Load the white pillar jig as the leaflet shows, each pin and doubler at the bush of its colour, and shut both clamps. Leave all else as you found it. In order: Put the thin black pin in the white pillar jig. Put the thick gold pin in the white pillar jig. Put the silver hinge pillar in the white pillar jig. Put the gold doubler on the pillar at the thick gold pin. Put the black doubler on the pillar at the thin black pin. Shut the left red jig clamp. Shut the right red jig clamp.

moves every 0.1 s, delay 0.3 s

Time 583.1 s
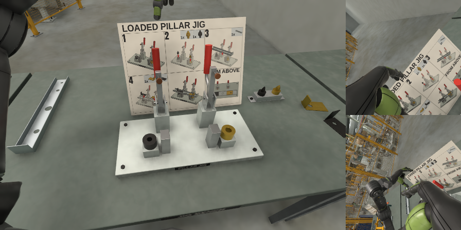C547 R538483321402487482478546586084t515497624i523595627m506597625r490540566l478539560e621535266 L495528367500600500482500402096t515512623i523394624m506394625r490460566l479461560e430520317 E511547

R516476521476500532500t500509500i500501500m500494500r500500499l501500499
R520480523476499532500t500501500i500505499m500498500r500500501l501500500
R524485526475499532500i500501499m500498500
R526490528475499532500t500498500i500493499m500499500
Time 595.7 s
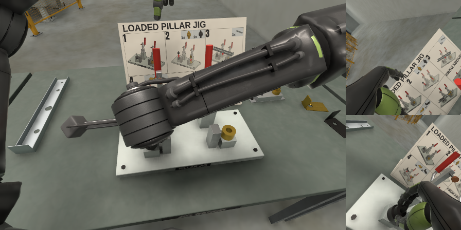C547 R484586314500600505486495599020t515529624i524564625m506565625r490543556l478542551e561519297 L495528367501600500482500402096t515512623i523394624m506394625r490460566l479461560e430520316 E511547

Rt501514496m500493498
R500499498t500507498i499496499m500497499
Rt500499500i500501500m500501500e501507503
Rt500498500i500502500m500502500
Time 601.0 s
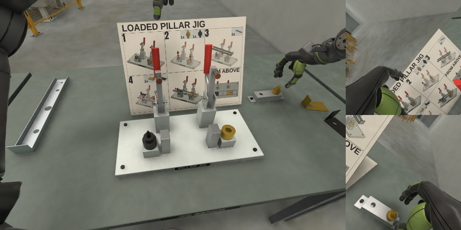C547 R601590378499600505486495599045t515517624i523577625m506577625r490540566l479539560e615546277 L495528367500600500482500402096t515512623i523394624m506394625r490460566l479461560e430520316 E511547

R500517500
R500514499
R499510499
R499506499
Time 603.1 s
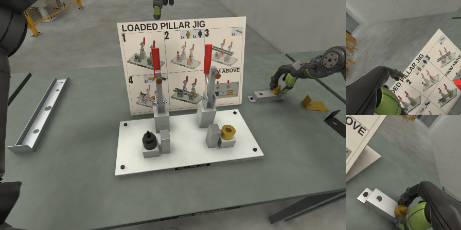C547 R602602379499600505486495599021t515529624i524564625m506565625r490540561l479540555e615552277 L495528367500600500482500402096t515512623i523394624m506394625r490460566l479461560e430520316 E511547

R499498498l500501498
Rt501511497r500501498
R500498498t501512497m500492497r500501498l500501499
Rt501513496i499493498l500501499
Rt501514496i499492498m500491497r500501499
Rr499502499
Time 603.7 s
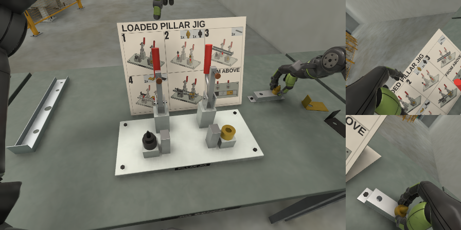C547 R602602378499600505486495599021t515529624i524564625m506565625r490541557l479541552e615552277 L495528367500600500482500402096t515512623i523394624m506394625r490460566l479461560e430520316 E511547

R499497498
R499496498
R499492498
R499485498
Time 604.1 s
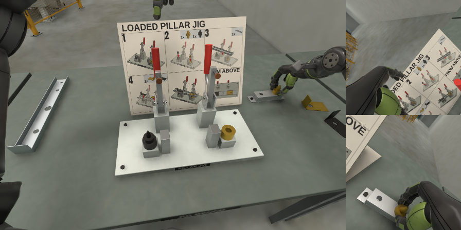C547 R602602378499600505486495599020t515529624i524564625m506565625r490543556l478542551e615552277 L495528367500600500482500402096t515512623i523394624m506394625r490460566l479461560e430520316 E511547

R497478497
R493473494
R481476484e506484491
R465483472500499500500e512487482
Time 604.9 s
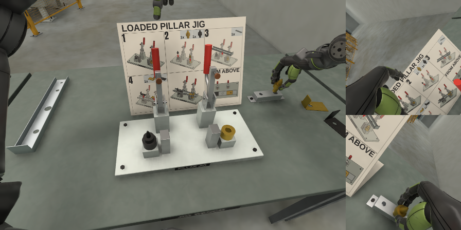C547 R591590370499600506485494599020t515529624i524563625m506565625r490543556l478542551e620545270 L494528367500600500482500402096t515512623i523394624m506394625r490460566l479461560e429520316 E511547

R455487460499496500500
R456487460499496500500
R456487461499495500500
R458488462499495500500e496489503
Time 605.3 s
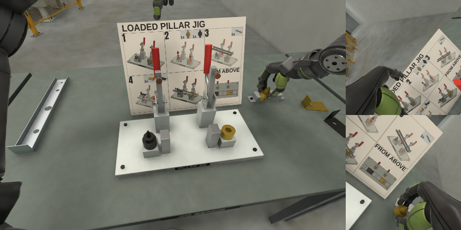C547 R572585352499600506479494598020t515529624i524563625m506565625r490543556l478542551e623541264 L494528367500600500482500402096t515512623i523394624m506394625r490460566l479461560e430520316 E511547

R459490463499496500500e495487505
R460491463500496500500
R464495467500497500500
R473500473499498500500
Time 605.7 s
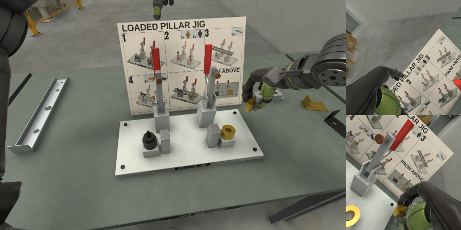C547 R553580336499600506473494596020t515529624i524563625m506565625r490543556l478542551e622537265 L495528367500600500482500402096t515512623i523394624m506394625r490460566l479461560e430520317 E511547

R483501482
R493500492
R498499498
hold
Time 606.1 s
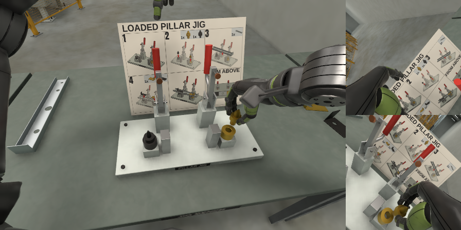C547 R540579323499600505469495595020t515529624i524563625m506565625r490543556l478542551e619534269 L495528367501600500482500402096t515512623i523394624m506394625r490460566l479461560e430520317 E511547

hold
hold
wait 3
R500501500
R500503500500500499500
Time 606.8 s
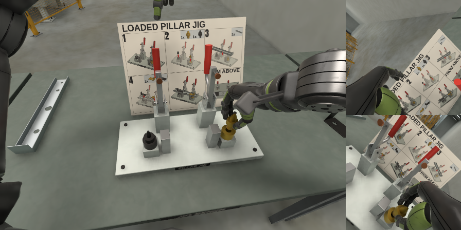C547 R539579322499600505469495595020t515529624i524563625m506565625r490543556l478542551e619534269 L495528367500600500482500402096t515512623i523394624m506394625r490460566l479461560e430520317 E511547

R500504500t502513496
R500504500501500499500
R500504500501500499500
R500504499500500499500
R500504499
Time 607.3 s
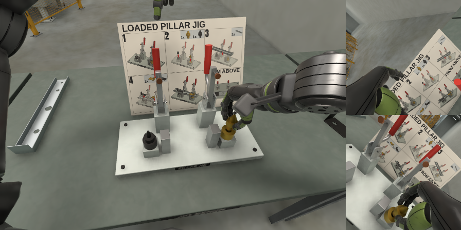C547 R539581322500600505469495595020t516529624i524563625m506565625r490543556l478542551e619535270 L495528367500600500482500402096t515512623i523394624m506394625r490460566l479461560e430520317 E511547

R499504499
R499504499
R499504499
R500505499
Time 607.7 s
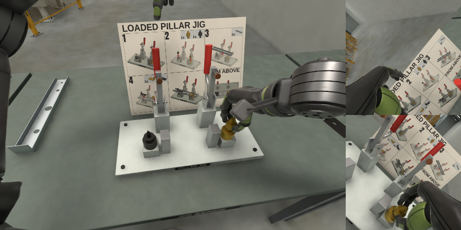C547 R539584322501600505469495595020t516529624i524563625m506564625r490543556l478542551e619536270 L495528367500600500482500402096t515512623i523394624m506394625r490460566l479461560e430520317 E511547

R500505499
R500504499
R499503499
R499502499
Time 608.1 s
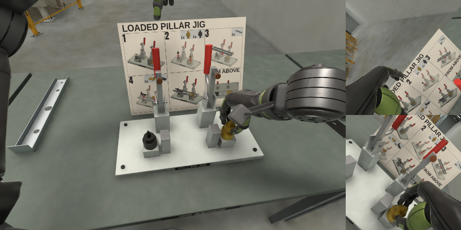C547 R539586322501600505469495595020t516529624i524563625m506564625r490543556l478542551e619538271 L495528367500600500482500402096t515512623i523394624m506394625r490460566l479461560e430520317 E511547

hold
hold
R499499499
hold
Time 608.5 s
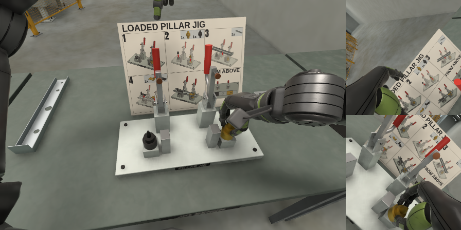C547 R539587323501600505469495595020t516529624i524563625m506564625r490543556l478542551e619538271 L495528367500600500482500402096t515512623i523394624m506394625r490460566l479461560e430520317 E511547

hold
R500499499
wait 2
R499499499
hold
Rt500511497i498494498m500494498
R500500499t500504499i499498499m500498499
Rt500499500i500501500m500501500
Rt500497500i501503500m500503500
R500500499t500495500i500505500m500505500
R500500499t500489501i500513500m500512500r500498504l501498502
Rt499492501i500510500m500509500r500499504l501498506
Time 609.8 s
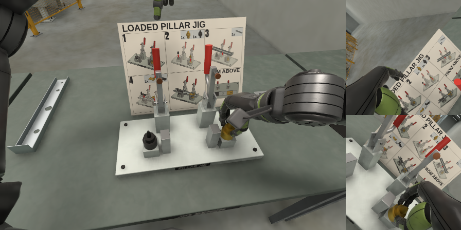C547 R539588322501600505469495595024t516527624i524565625m506566625r490543556l478542551e619538271 L495528367501600500482500402096t515512623i523394624m506394625r490460566l479461560e430520317 E511547

Ri500506500r500498507l500499504
Rr500500504l500499503
Rr500500503l500500502
Rr500500502
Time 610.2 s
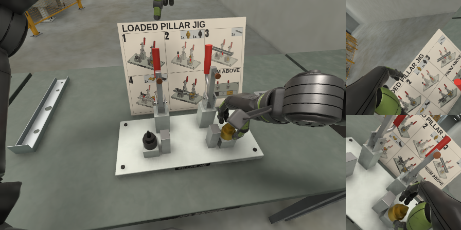C547 R539588322501600505469495595044t515518625i524576625m506576625r490541560l479540555e619538271 L495528367500600500482500402096t515512623i523394624m506394625r490460566l479461560e430520317 E511547

Rr500500502l501500502
R499497499r500500502
R499490499l500500502
R501482500500501500500m500499500r500499501l500500501
R509477502500506500500l500500501
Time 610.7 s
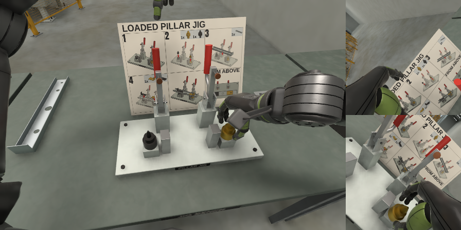C547 R539588322501600505469495595044t515517625i524576625m506577625r490541565l479539558e619538271 L495528367500600500482500402096t515512623i523394624m506394625r490460566l479461560e430520317 E511547

R519478506500511500500t500502500
R530488510499518501500t500501500i499499500
R538498513499524501500t500501500i499500500
R540504514500526501500t500506499i499498500m500497499l501500499
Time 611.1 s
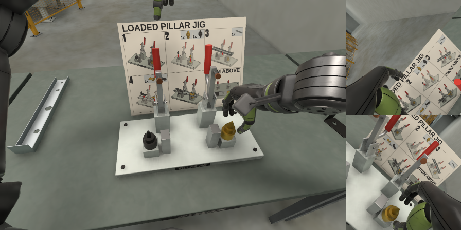C547 R543579324501600505477495597043t515518625i524576625m506576625r490540566l478539559e620535268 L495528367501600500482500402096t515512623i523394624m506394625r490460566l479461560e430520317 E511547

R539504515500526501500t500502500i500497500m500498500l501500500e505502493
R538503516500526501500t500505499i500498500m500497499e502499496
R536502517500525501500t500500501i501498500m500498500
R535503518500525501500t500505499i500499500
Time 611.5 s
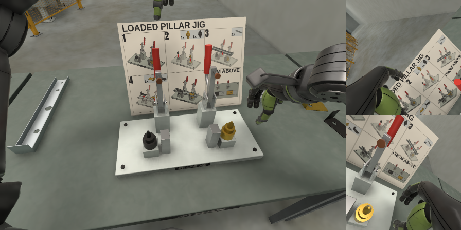C547 R561580330500600504515496599037t515522624i523574625m506574625r490540566l479539559e623536264 L495528367500600500482500402096t515512623i523394624m506394625r490460566l479461560e430520317 E511547

R534503518500526501500t500501500i500497500m500498500
R533503519501526501500t500505499
R533503519501526501500t500499500i500497500m500498500
R533503519501526501500t500503500i500499500e493499511
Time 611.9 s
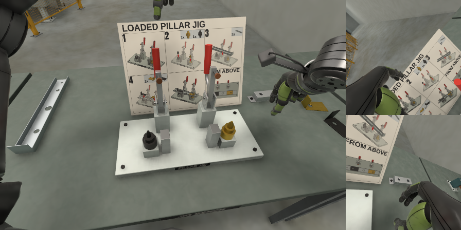C547 R577582339499600503552498585032t515525624i524572625m506572625r490540566l479539559e622537265 L495528367500600500482500402096t515512623i523394624m506394625r490460566l479461560e430520317 E511547

R534504520502526501500t500499500i500498500m500498500
R536504520502526500500t500504500
R538506521501525500500t500500501i500498500m500498500
R539507522502525501500t500504500
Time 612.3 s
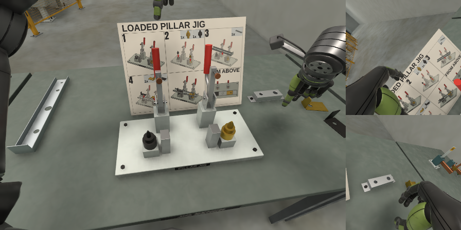C547 R592584348498600506582499558028t515526624i523569625m506570625r490540566l479539559e620537269 L495528367500600500482500402096t515512623i523394624m506394625r490460566l479461560e430520317 E511547

R541508522502526500500t500499500
R542507522502525500500
R540508522502524500500t500499500i500501500m500501500e477504525
R534507519502520500500t500499500i500499500m500499500
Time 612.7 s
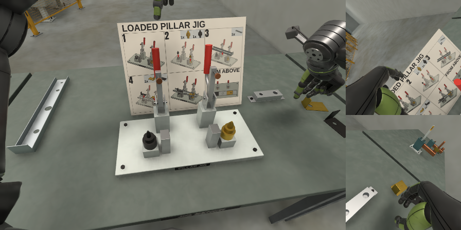C547 R610588358499600508598499522024t515528624i523568625m506568625r490540566l479539559e614540277 L495528367500600500482500402096t515512623i523394624m506394625r490460566l479461560e430520316 E511547

R526504515502515499500
R514502507502509499500
hold
hold
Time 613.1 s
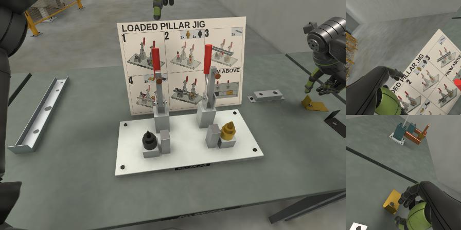C547 R626591366501600509600500491025t515527624i523567625m506567625r490540566l479539559e605542286 L495528367500600500482500402096t515512623i523394624m506394625r490460566l479461560e430520316 E511547

hold
R499498500
hold
L504500499498502495500
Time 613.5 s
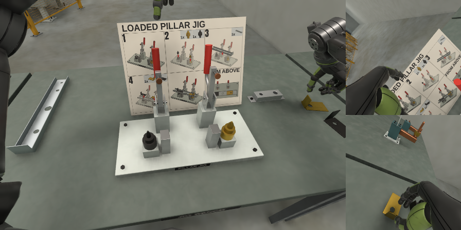C547 R627592367502599510599500488025t515526624i523567625m506567625r490540566l479539559e604543287 L495528367500600500482500402096t515512623i523394624m506394625r490460566l479461560e430520316 E511547

L513501497495505487500
L520499495491507478500t500499500i501501500m500501500
L525495494488508469500
L524487493486508464500t500498501m500502500
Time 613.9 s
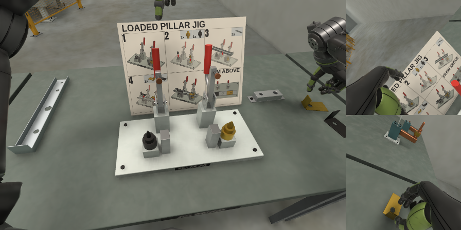C547 R627592367502599510599500488025t515526624i523567625m506567625r490540566l479539559e604543287 L498528366510599496478498403096t515512623i523394624m506394625r490460566l479461560e429522317 E511547

L520478493486506463500
L514470496485503463500i500501501
L508464499484501462500
L500459503484499462500t500499500m500501500
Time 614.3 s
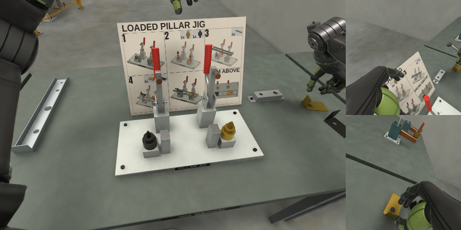C547 R627592367502599510599499488025t515526624i523567625m506567625r490540566l479539559e604543287 L510522363554580475465494407096t515511623i524396624m506396625r490460566l479461560e426533320 E511547

L492456507484498463500
L483454512484497464500i500501500m500502500
L475455517484495465500
L468458521483494465500t500499501i500501500
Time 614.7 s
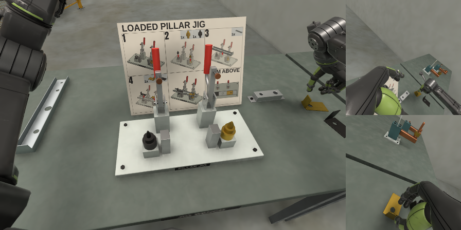C547 R627592367502599510599499488025t515526624i523567625m506567625r490540566l479539559e604543287 L512503364587530461461493408096t515509624i524397625m506396625r490460566l479461560e424543321 E511547

L463462524483494467500
L459468526484493469500i500501500m500501500
L455472527484492471500
L452478527484493472500t500499500i500501500
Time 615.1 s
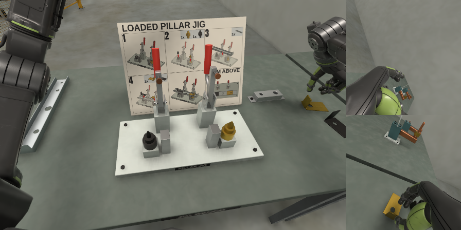C547 R627592367502599510599499488025t515526624i523567625m506567625r490540566l479539559e604543287 L499482374591474468464489407096t515509624i524398625m506398625r490460566l479461560e422550321 E511547

L450483527484493473500
L450489528484492475500t500499500m500501500
L449493527485492476500
L448499526485493477500t500499500i500501500
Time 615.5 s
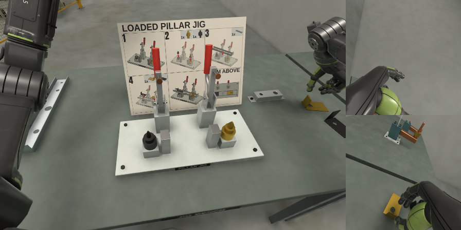C547 R627592367502599510599499488025t515526624i523567625m506567625r490540566l479539559e604543287 L477471387573432489468481407093t515507624i524399625m506398625r490460566l479461560e418555320 E511547

L448503525486493478500
L450506523486493479500m500501500
L456508519487494482500
L462509515489495484500t500499500i500501500m500501500
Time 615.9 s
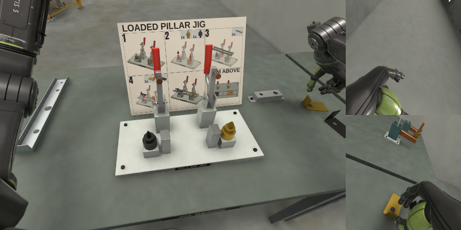C547 R627592367502599510599499488025t515526624i523567625m506567625r490540566l479539559e604543287 L453470400545412513470471409091t515506624i524400625m506399625r490460566l479461560e412557317 E511547

Re498502502 L471508511491496487500e475472483
L480506507493497491500e477466481
L482507505494498493500e484470484
L483509505494498494500
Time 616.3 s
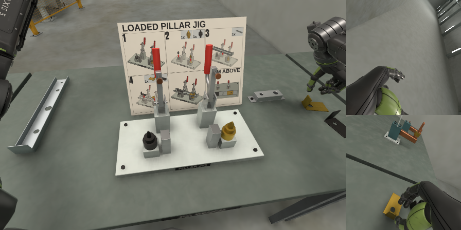C547 R627591367502599510599499488025t515526624i523567625m506567625r490540566l479539559e604543287 L436474409521407531468463412089t515505624i524401625m506400625r490460566l479461560e401549310 E511547

L485507505495498494500
L486507506495497494500
L480510507493497492500m500501500
L467519509489495486500
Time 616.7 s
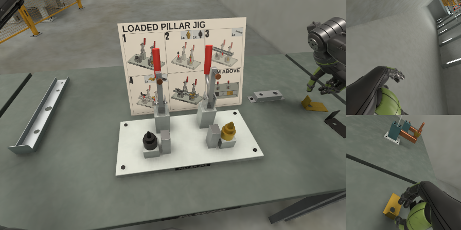C547 R627592367502599510599499488025t515526624i523567625m506567625r490540566l479539559e604543287 L427477412510408539467460414089t515505624i524401625m506400625r490460566l479461560e396539304 E511547

L456528511486493481500
L454533511484493480500
L455537510483494480500t500499500i500501500m500501500
L457540506483494480500
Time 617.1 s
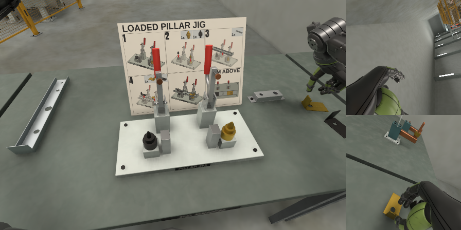C547 R627592367502599510599499488025t515526624i523567625m506567625r490540566l479539559e604543287 L413486417489416552465454419089t515505624i524401625m506401625r490460566l479461560e393533300 E511547

L460542503483493479500
L463544500482493479500e501487495
L467545497482494480500t500499500i500501500m500501500e500491495
L473544494484495481500e499494495
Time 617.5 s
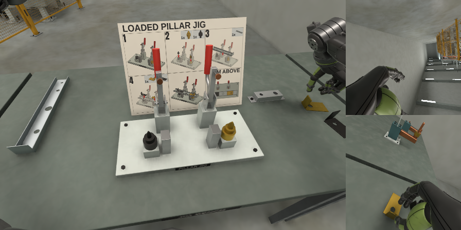C547 R627592367502599510599499488025t515526624i523567625m506567625r490540566l479539559e604543287 L392505421461439569457446428087t515504624i524402625m506402625r490460566l479461560e391528296 E511547

L477542492484495481500e500494496
L480543489483495481500m501501500e498500498
L482546485483496480500t500499500i500501500m501502500e492511497
L485549481481496479500e488522496
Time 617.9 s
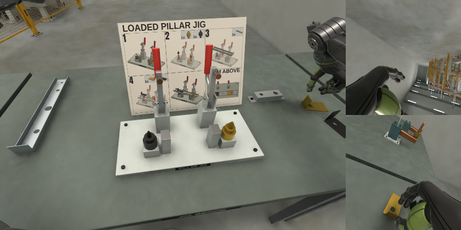C547 R627592367502599510599499488025t515526624i523567625m506567625r490540566l479539559e604543287 L378526420442472576446443438085t515503624i524403625m506403625r490460566l479461560e390525293 E511547

L487550477480496478500i500501500e488525497
L491549472479497477500
L496547467478497477500t499499500i500501500m500501500
L502543463478498476500
